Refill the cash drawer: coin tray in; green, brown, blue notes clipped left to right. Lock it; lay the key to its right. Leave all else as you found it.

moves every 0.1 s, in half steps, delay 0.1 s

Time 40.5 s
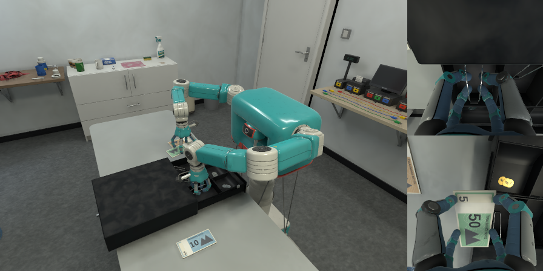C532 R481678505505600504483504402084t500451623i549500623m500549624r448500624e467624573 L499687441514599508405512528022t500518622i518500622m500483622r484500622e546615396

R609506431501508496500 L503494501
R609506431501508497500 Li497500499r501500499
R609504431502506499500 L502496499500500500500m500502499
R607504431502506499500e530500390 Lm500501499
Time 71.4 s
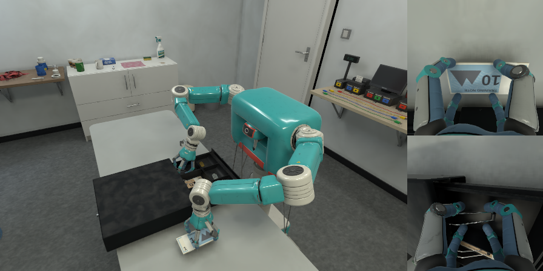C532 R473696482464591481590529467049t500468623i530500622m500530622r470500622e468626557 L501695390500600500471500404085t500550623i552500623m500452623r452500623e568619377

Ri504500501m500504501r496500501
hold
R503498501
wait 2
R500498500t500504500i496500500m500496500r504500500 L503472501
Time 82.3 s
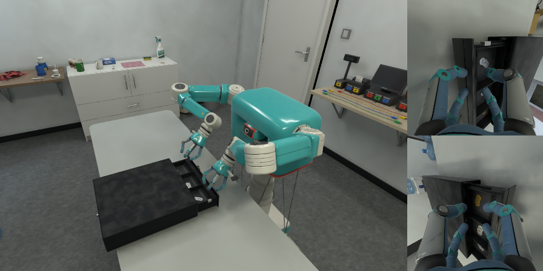C532 R481678489439572468578549461044t500471623i528500623m500529623r472500623e468625559 L507687444441575469486453413048t500531623i530500623m500469623r470500623e545615398

R512500481496500508500 L464496481487500524500m500499500e496528499
R509498484496500506500 L477494489491500516500e497520499
R507498489 L477498489494500513500e501524496
R506500492499500503500 L469498485493500511500e506526485
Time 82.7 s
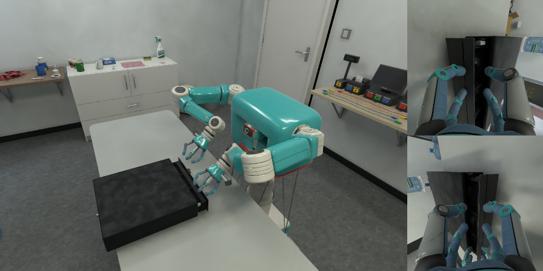C532 R483678485435568465575552460044t500471623i528500623m500529623r472500623e469626554 L498686440430561463495444418051t500532623i532500623m500467623r469500623e544620397

R503506497498500505500 L466498482496500508500m500501500e508520487
R499512498496500508500 L468498481
R498516501495500510500 L471496484
R498522501494500513500 L474496486e508512491
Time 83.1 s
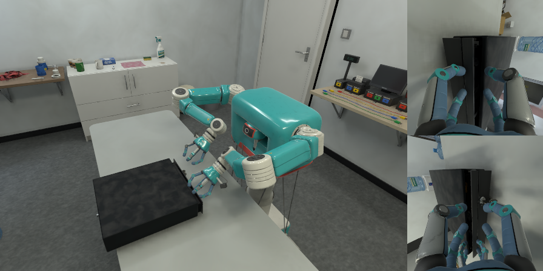C532 R483680484432564464573554459044t500471623i528500623m500529623r472500623e469628552 L493686437428558462497442418051t500532623i532500623m500467623r469500623e546622395

R499522498494500513500 L476498485e509518489
R499520498493500511500 L478498486m500502500e508518491
R497522499495500510500 L482498489
R497522499495500510500 L482496489i499500500
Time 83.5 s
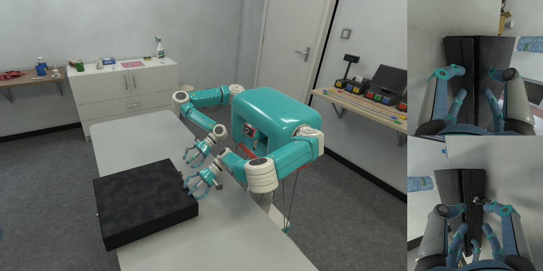C532 R483685484426555461568559456044t500471623i528500623m500529623r472500623e470633550 L489686435428558463496443418051t500532623i532500623m500468622r469500623e547625393

R496522499493500511500 L478496486
R496522499493500511500 L474496486m500502501
R497520499495500510500 L473496484
R497514497496500508500 L474496486i498500501m500502502
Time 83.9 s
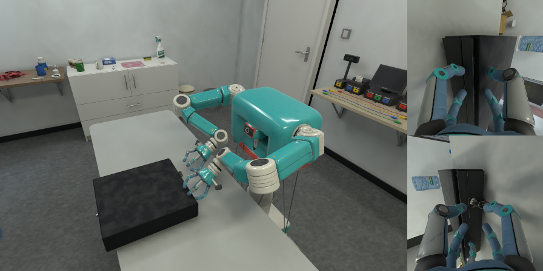C532 R483689484423548459563562453044t500471623i528500623m500529623r472500623e471638548 L489686435429559463495443418051t500532623i533500623m500468622r469500623e548625393

R497508499
L483496493
L493496498i498500501
L501496504
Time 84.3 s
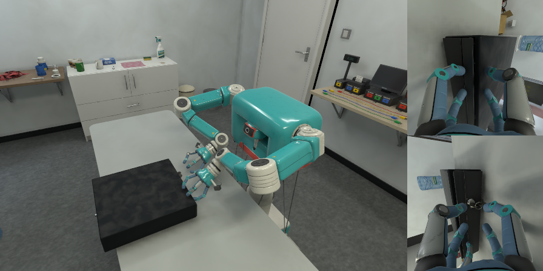C532 R483691483421545458562563452044t500471623i528500623m500529623r472500623e471639547 L488686434428559463495443418051t500532623i532500623m500468623r469500623e548625393

L503498503m500503502
hold
Li501500499m500502501
hold
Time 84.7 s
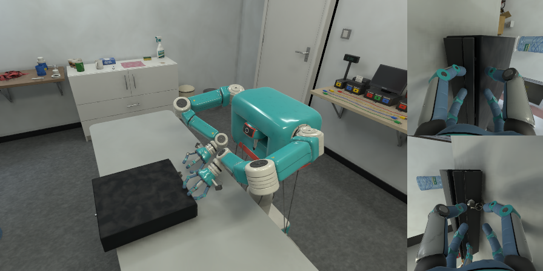C532 R482691483421546458562563452044t500471623i528500623m500529623r472500623e471639547 L489686435428558462497442418049t500532623i531500623m500469624r469500623e548626393

Lm500501500
hold
R500498500 Lm500501499
hold
hold
R500498500
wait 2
R500498500 L503496503m500501499
L506496504
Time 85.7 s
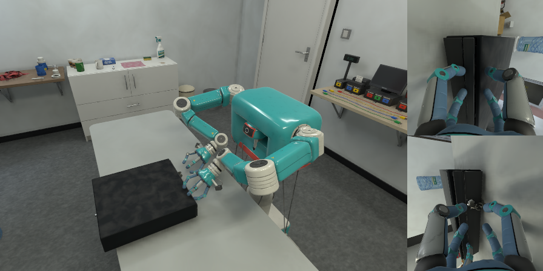C532 R482691483422546458562563453044t500471623i528500623m500529623r472500623e471639547 L489686435428557462497442419050t500532623i532500623m500469623r469500623e548626393

L506498504
Lm500499500
hold
hold
R492502494501500502500t500506500i495500500m500495500r504500500e499494496
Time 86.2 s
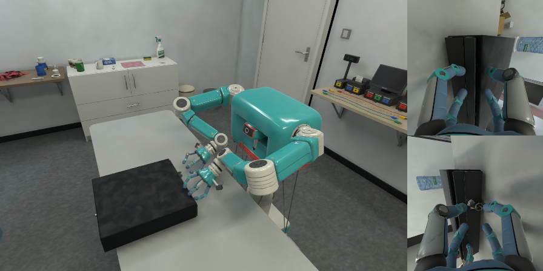C532 R482691483422546458562563453044t500471623i528500623m500529623r472500623e471639547 L489686435428557462497442419050t500532623i532500623m500469623r469500623e547626393

R482508489
R475512483t500506500i494500500m500495500r505500500
R471514483t500506500i494500500m500495500r505500500
R473514484t500506500i494500500m500495500r505500500
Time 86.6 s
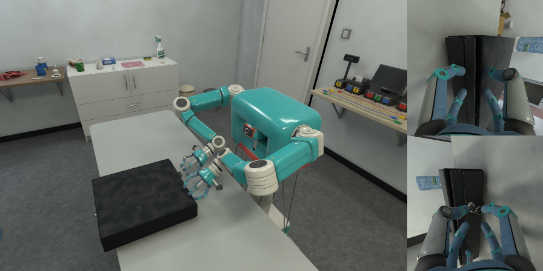C532 R477694480421545458561563453031t500479624i522500623m500523623r477500623e471639547 L489686435428557462497442418050t500532623i532500623m500469623r469500623e547626393

R476512487t500506500i494500500m500495500r505500500
R482508489t500506500i494500500m500495500r505500500
R485506493t500506500i499500500m500495500r505500500
R490502497t500506500m500500499r505500500
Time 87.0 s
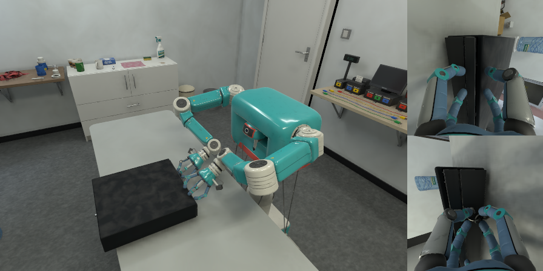C532 R472696477421545458561563453019t500486624i517500624m500519623r482500623e471639548 L489686435428557462497442418050t500532623i532500623m500469623r469500623e547626393

R496500499t500506500m500501500r505500500
Rt500501500r505500500
Rt500500499r505500500
Rr505500500
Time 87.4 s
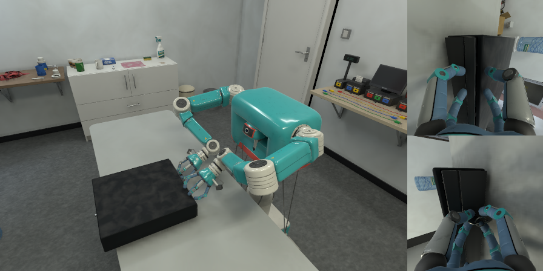C532 R472697477421545458561563453018t500488624i518500624m500520623r487500624e471639548 L489686435428557462497442418050t500532623i532500623m500469623r469500623e547626393

Rt500507497i492500497m500493497r507500496
Rt500515492i481500490m500482491r517500489
R503498501503500501500t500518490i479500488m500480489r520500486
R503498501518490511500t500513494i493500496m500493497r514500492
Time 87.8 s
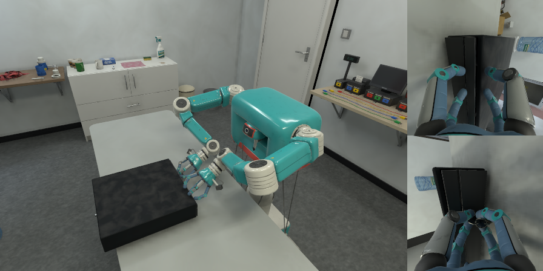C532 R472697477421545459561564453007t500489624i507500619m500509618r488500624e471639548 L489686435428557462497442418050t500532623i532500623m500469623r469500623e547626393

R503498501536478519500t500514493i494500497m500495498r516500490
R504498499555468530500t500516491i492500495m500492496r520500488e507448464
R506498498569460535500t500518489i489500493m500489493r523500485
R505498496579454538500t500520488i487500491m500486491r525500483
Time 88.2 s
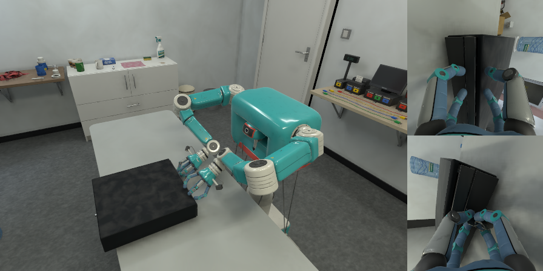C532 R471696478420544460548588501006t500489624i507500619m500509619r491500622e472630541 L489686435428557462497442419050t500532623i532500623m500469623r469500623e547626393

R507500496581452540500t500521486i484500489m500484489r522500483
R507502496581452540500t500522485i483500488m500483488r524500482
R506504494565460530500r524500482e532454451
R508506493534478514500
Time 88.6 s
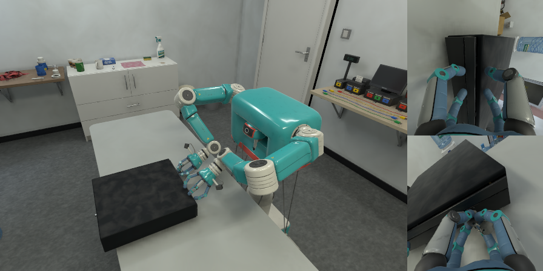C532 R471696478419543460519583552006t500489624i508500618m500509619r491500622e478617531 L489686435428557462497442419050t500532623i532500623m500469623r469500623e547626393

hold
hold
R500498500500500500500
hold
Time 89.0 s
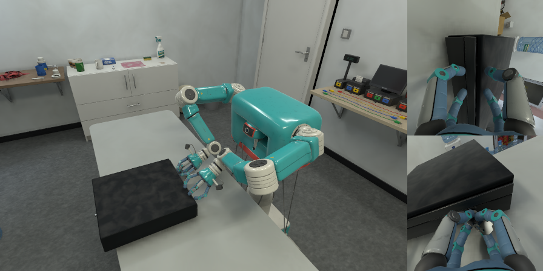C532 R471695478418542461516582555006t500490624i508500618m500509619r491500622e479617530 L489686435428558462497442418050t500532623i532500623m500469623r469500623e547626393

hold
hold
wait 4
R505502496510492499500
R509504495519484500500
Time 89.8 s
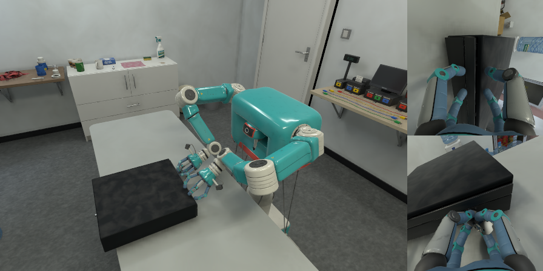C532 R471695478419543460514581557006t500490624i508500618m500509619r491500622e479616529 L489686435428557462497442419050t500532623i532500623m500469623r469500623e547626393

R511504494537474509500
R511506494551468518500
R511506494549470519500t500522486
R509504495536478513500t500518488
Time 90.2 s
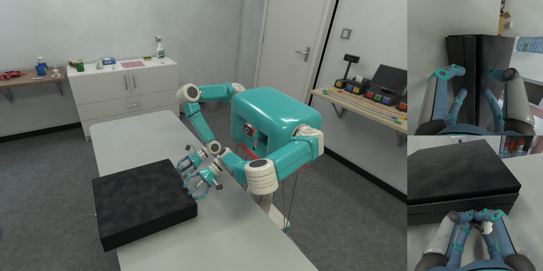C532 R471695478420544460496564577003t500493622i508500618m500509619r491500622e483610524 L489686435428557462497442419050t500532623i532500623m500469623r469500623e547626393

R509506495521486505500i482500489
hold
hold
R508504493
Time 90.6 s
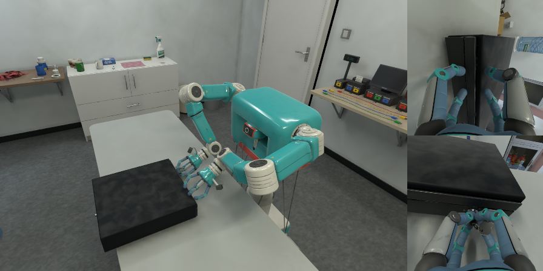C532 R471695478420544460488554583003t500493622i509500618m500509619r491500622e485609523 L489686435428557462497442419050t500532623i532500623m500469623r469500623e547626393

hold
hold
R511506494t500517489i484500491m500485490r522500483
R513506495t500516490i485500492m500486491r521500485
R516506499i486500493m500487492r520500486
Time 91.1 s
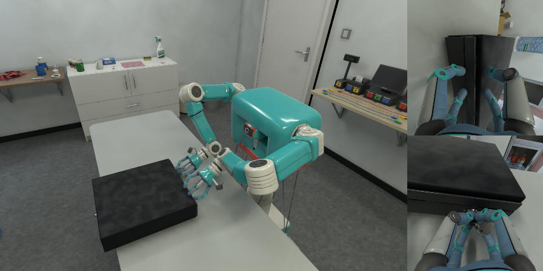C532 R471695478419544460488554583003t500493622i509500618m500509619r491500622e485609523 L489686435428557462497442419050t500532623i532500623m500469623r469500623e547626393

R522504501t500515490i487500493m500488492r519500486
R530504507
R540504512t500515491m500489493r518500487
R546504516
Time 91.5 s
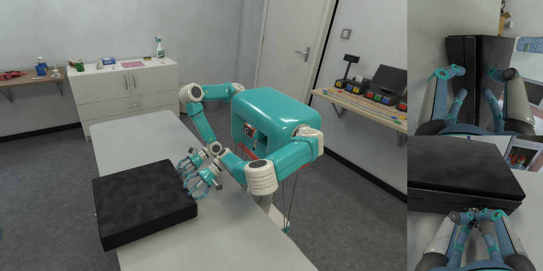C532 R473695479420544460488554583003t500492623i509500619m500509619r491500622e486609522 L489686435428558462497442418050t500532623i532500623m500469623r469500623e547626393

R546504518
R543504519i488500493
R524498513t500511493i492500495m500493496r513500491
R513498508t500509494i494500497m500496498r510500494
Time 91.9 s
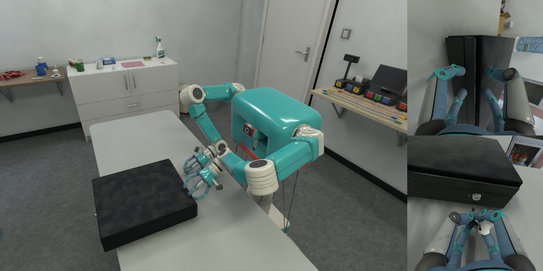C532 R481696482421546459488553584002t500493622i508500618m500508618r492500621e487611520 L489686435428557462497442418050t500532623i532500623m500469623r469500623e547626393

hold
Rm500496498
Rr510500494
hold
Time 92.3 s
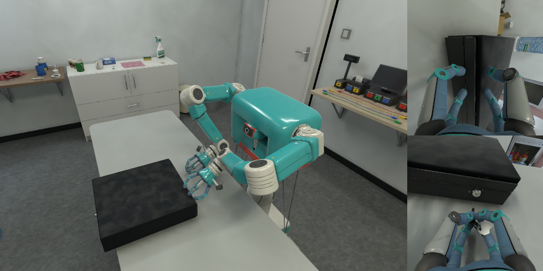C532 R482697483421546459488553584003t500493622i508500619m500509619r491500621e487611520 L489686435428557462497442418050t500532623i532500623m500469623r469500623e547626393

hold
hold
R494488519497506497500t500508495i495500497m500497498r508500495 L518488509
R485480541496516493500t500507496i497500498m500498499r507500496 L536476517
R475474562492524488500t500506497i498500499m500499500r505500497 L551460518501500497500
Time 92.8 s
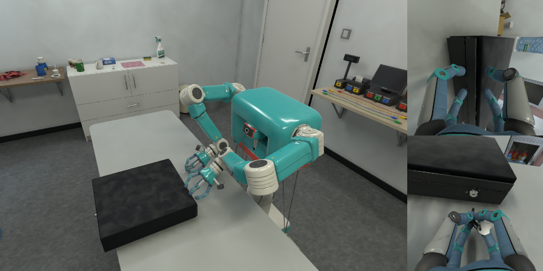C532 R480695487420547463493555583003t500493622i508500618m500509619r491500621e485609523 L493684437428557462497442418050t500532623i532500623m500469623r469500623e547625393

R463474572488530485500i499500500m500500501r504500498 L558450510504500492500e514466487
R450476576488534483500t500505497m500501500 L556440485509500484500e540444467
R439480576488536483500i499500500r503500498 L550432462513500476500e571430448
R427486565487538481500t500505498i501500501r503500499 L548430448514500472500e590430442
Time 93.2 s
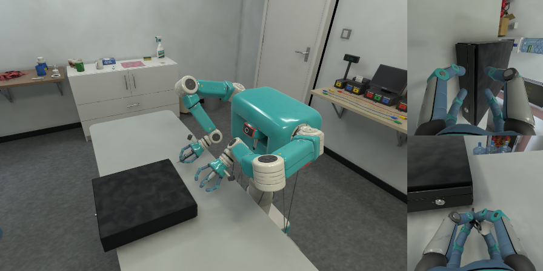C532 R468690505420556480523561575005t500493622i508500619m500511619r491500622e477603540 L506670433436569466490449415050t500532623i532500623m500469623r469500623e556614386

R414494551487540479500t500504498 L546430444515500469500e601434448
R403500525485542480500r503501499 L544430445516498471500e604438458
R401508500485540480500r503501499 L544432449514500474500
R407516483488534483500 L535444460512500479500
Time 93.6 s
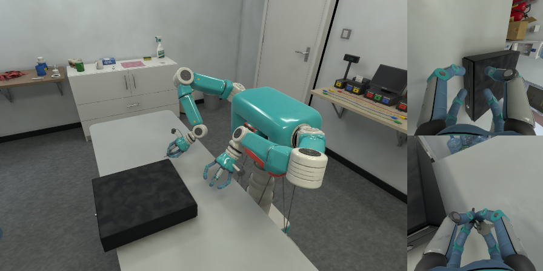C532 R447692509425566496553563557005t500493623i509500620m500511619r490500622e473600556 L515657422451583474481461410050t500532623i532500623m500469623r469500623e578601377

R421528479491528486500 L524462473509500484500
R442538480493518492500i501500501r502501499 L514480485505500490500
R467540484497508497500r502501499
R487534492497502499500r502501499
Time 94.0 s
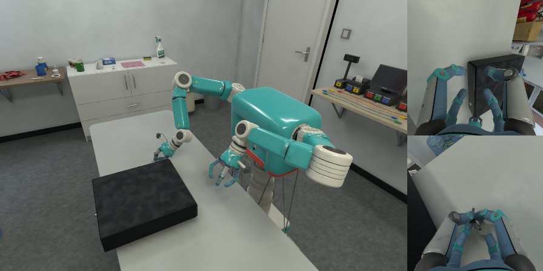C532 R436700505429570503563561548005t500493623i509500620m500511619r490500622e471608554 L518653419456587477479465409050t500532623i532500623m500469623r469500623e585599375

R497522497r502502498
R502510499r502502499
Rr503502499
Rt500505497i499500499r504502498
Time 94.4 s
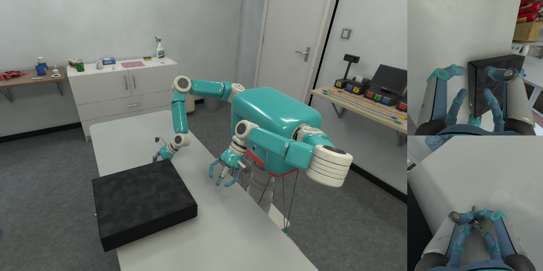C532 R436703505429570502562562548004t500493623i509500620m500510619r490500622e471611553 L518653419456587477479465409050t500532623i532500623m500469623r469500623e585599375

R501500502m499499500r506502497
Rt500506497i498500499m499498500r506502497
Ri498500499m499498500r506502497
Rt500503499i499500500m500499500r503501499
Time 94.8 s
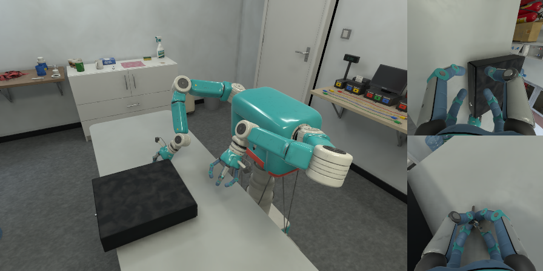C532 R436703505429570502562562548004t500493623i509500620m500510620r490500622e471611553 L518654419456587477479465409050t500532623i532500623m500469623r469500623e585599375

R501498502t500500499i501500500m500500499r499500500
R501496502t500498500i502500500m500502500r498500500
R503494501t500497500i503500500m500504500r497500500
R504492501t500496500i504500501m500505501r496500500
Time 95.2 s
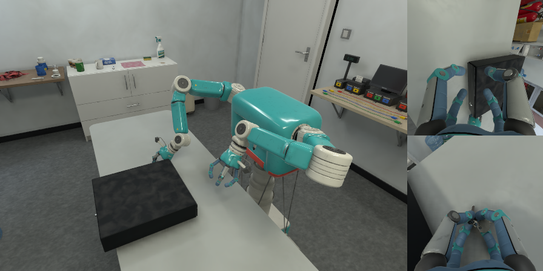C532 R436702505429570502563562548007t500490623i511500620m500511619r488500623e471610553 L518654419456587477479465409050t500532623i532500623m500469623r469500623e585599375

R506490500t500489500i510500502m500511502r491500500
R513482502t500486500i514500502m500516503r488500500
R526470502i510500502m500513503
R525450512496504493500i507500502r493500501
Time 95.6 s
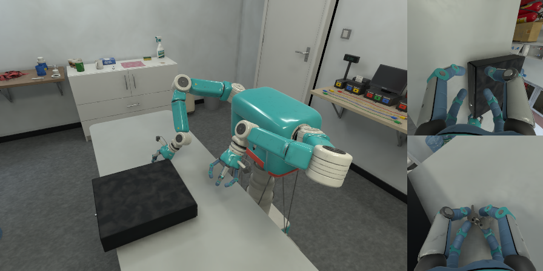C532 R440698505429571502563562547037t500476623i523500622m500526622r477500623e471608554 L518654419456587477479465409050t500532623i532500623m500469623r469500623e585599375

R515424531485512480500t500497501i503500501
R502406548477518470500e516424607
R496400556474518467500t500499500i501500500m500498500e526430620
R496410550476516468500
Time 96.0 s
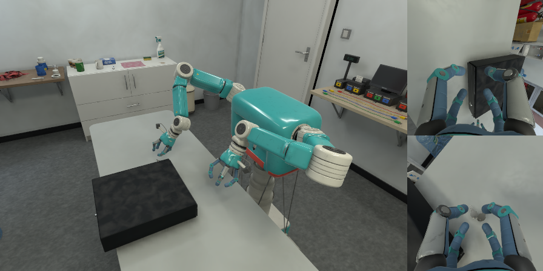C532 R440682514444583498578554531040t500474623i525500623m500528623r474500623e474594573 L518654419456587477479465409050t500532623i532500623m500469623r469500623e585599375

R495428540481514475500
R496454525488508485500
R499478511494504494500
hold
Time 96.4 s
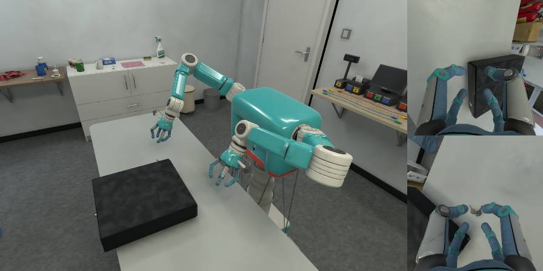C532 R440672520454589493586546520038t500474623i525500623m500526623r474500623e478590587 L518654419456587477479465409050t500532623i532500623m500469623r469500623e585599375

R500498500500500500500
hold
hold
hold
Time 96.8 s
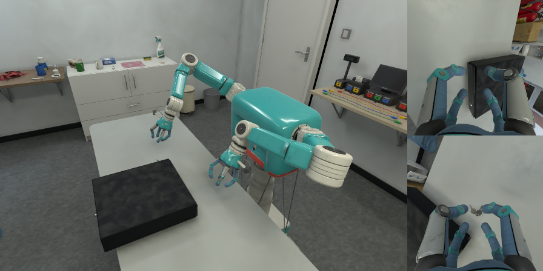C532 R440672520454589493586546521038t500474623i525500623m500526623r474500623e478590587 L518654419456587477479465409050t500532623i532500623m500469623r469500623e585599375

hold
hold
hold
hold
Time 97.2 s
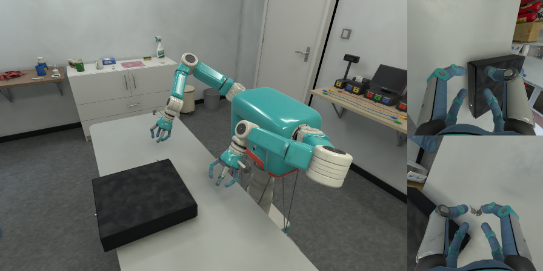C532 R439672520454589493586546521038t500474623i525500623m500526623r474500623e478590586 L518654419456587477479465409050t500532623i532500623m500469623r469500623e585599375

hold
hold
hold
hold
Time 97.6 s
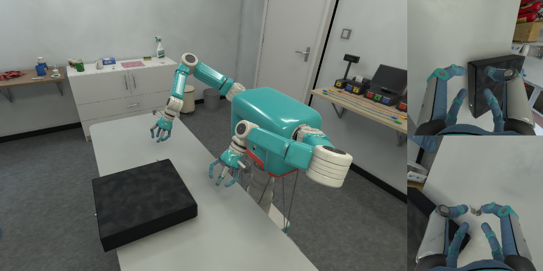C532 R439672520454589493586546521038t500474623i525500623m500526623r474500623e478590586 L518654419456587477479465409050t500532623i532500623m500469623r469500623e585599375

done
